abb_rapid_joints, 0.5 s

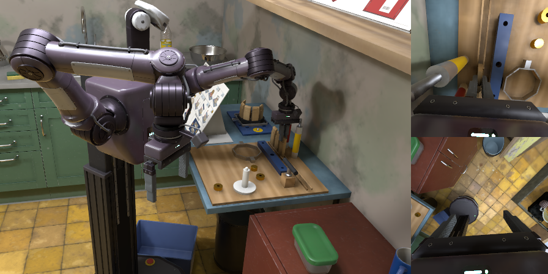R joints -5 143 24 108 -81 54 128, 405 -312 337, 0 0 -100, 0 -100 0, 110. L joints 115 8 109 95 70 19 -57, 383 542 95, 6 -6 -100, -69 -72 0, 9. Torso joints 718. Base. Camera 850 -908 842, -45 77 -46, 85 53 5
T_ROB_R: MoveAbsJ [-5.4,143.3,24.4,108.0,-80.7,53.9,127.7], vmax, fine, tool0;
T_ROB_R: g_MoveTo 110.0;
T_ROB_L: MoveAbsJ [114.7,8.1,108.8,95.4,69.9,19.5,-56.7], vmax, fine, tool0;
T_ROB_L: g_MoveTo 8.9;
Set_torso [718.2];
Set_base [0.0,0.0,0.0];

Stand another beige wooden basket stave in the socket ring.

T_ROB_R: MoveAbsJ [-5.3,143.3,24.4,108.0,-80.8,54.0,127.6], vmax, fine, tool0;
T_ROB_L: MoveAbsJ [122.9,4.8,106.8,102.6,67.8,24.7,-52.7], vmax, fine, tool0;
T_ROB_L: g_MoveTo 0.0;
